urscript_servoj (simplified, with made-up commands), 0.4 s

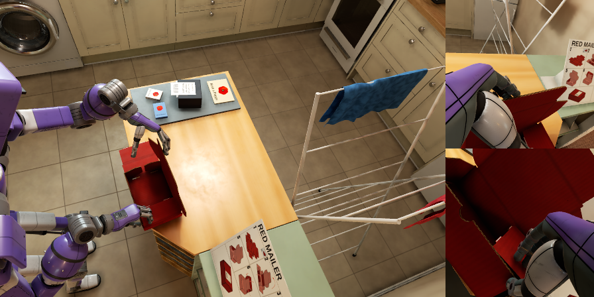R joints 19 17 -23 141 -11 -71 4, 433 -120 880, 43 -17 -89, 86 36 35, 25, tips 16 28 123, 20 69 125, 4 67 125, -12 66 122. L joints 75 23 -20 113 62 -94 65, 514 31 1087, -18 -71 -68, -98 9 17, 92, tips 15 7 125, 21 -100 125, 4 -100 125, -13 -101 122. Torso joints 416. Base. Camera 486 -489 1986, 26 45 -86, 94 -33 11
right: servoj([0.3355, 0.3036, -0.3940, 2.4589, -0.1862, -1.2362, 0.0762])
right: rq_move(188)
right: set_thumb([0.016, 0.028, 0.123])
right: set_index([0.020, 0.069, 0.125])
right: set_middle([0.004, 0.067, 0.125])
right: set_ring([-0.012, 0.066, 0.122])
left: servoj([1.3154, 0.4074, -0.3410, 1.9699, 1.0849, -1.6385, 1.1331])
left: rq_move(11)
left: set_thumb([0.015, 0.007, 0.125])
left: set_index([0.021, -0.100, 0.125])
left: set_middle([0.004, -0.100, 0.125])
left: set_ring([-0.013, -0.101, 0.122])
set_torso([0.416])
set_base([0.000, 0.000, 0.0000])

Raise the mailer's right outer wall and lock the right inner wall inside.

right: servoj([0.4126, 0.2793, -0.4340, 2.4358, -0.1991, -1.3784, 0.0193])
right: rq_move(190)
right: set_thumb([0.015, 0.028, 0.123])
right: set_index([0.021, 0.067, 0.124])
right: set_ring([-0.012, 0.063, 0.122])
left: set_thumb([0.014, 0.006, 0.125])
left: set_index([0.021, -0.100, 0.126])
